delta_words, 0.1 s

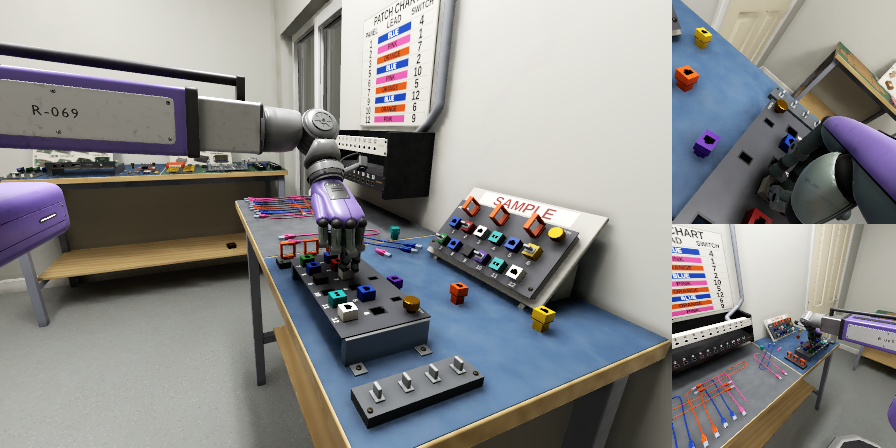R 21 213 486, 0 100 1, 38 1 -93, 2, tips 15 40 121, 24 63 123, 7 51 122, -8 31 76, -18 32 67. Base. Camera 285, 0 29 96, 100 -2 0

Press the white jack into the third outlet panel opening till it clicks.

R right 1 up 18 near 1 tipaway 0 open 30t500481501i500511500m500518501r500500501l500500502 B500500500
